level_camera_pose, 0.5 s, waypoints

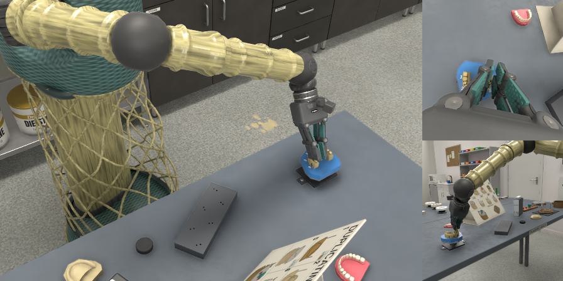R 284 897 884, 24 82 -52, -91 0 -41, 8. Base. Camera 1951, 0 69 72, 100 0 0
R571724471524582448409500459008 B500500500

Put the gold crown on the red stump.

R571725471524582448409500459006
